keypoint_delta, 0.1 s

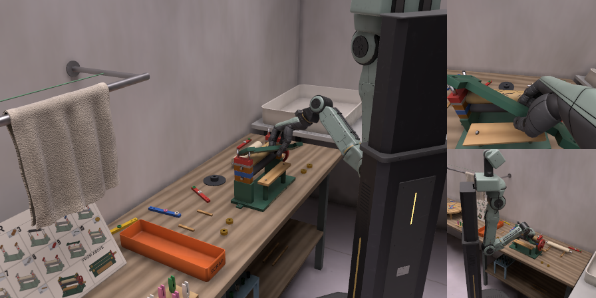R 199 681 1579, -34 91 -26, -58 1 81, 12, tips 20 42 148, 30 75 150, 8 71 149, -14 51 69. Base. Camera 866, -1 39 92, 100 3 0

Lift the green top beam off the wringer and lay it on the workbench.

R501494500493499510507499491t501504499i500494498m500498499r500501499 B500500500
